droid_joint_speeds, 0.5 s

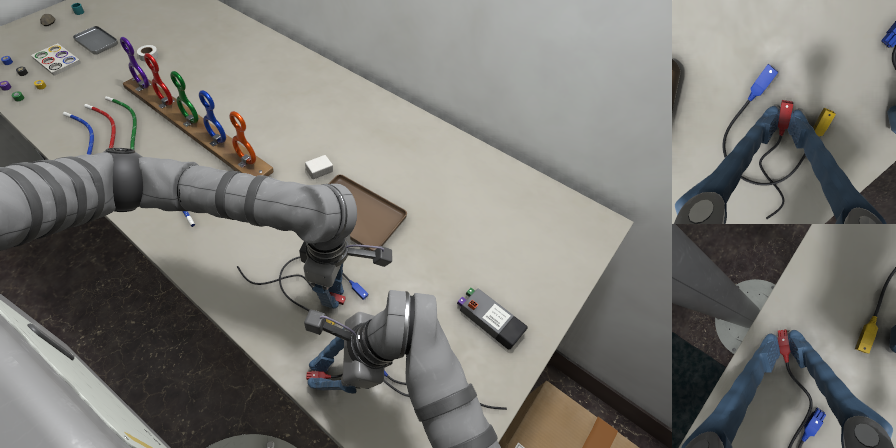R joints 26 33 -53 116 -148 109 84, 313 -44 768, -27 40 -87, 83 56 0, 13. L joints 49 22 -73 101 91 -114 36, 446 30 764, 2 -5 -100, -96 -28 0, 13. Camera 134 -207 1525, 48 35 -81, 60 -80 1

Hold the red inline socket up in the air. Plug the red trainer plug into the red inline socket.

[0.18, 0.19, 0.29, 0.22, 0.23, 0.24, 0.18, 0.95, 0.16, -0.26, 0.00, -0.28, 0.12, -0.06, -0.15, 1.00]
